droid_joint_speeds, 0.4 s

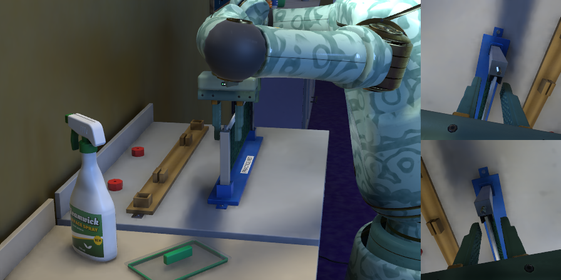R joints 100 34 -71 131 -138 134 136, 421 -114 128, 0 0 -100, -100 0 0, 30. L joints 124 50 -97 135 132 -105 27, 421 179 127, 0 0 -100, 100 0 0, 30. Torso joints 121. Base. Camera 211 1468 538, 18 -93 -31, -98 -19 0

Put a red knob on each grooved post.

[0.03, -0.01, 0.02, -0.01, 0.03, 0.02, 0.00, 0.73, 0.03, 0.00, 0.01, 0.00, 0.04, -0.01, 0.00, 0.73, 0.000, 0.000, 0.000, 0.000]
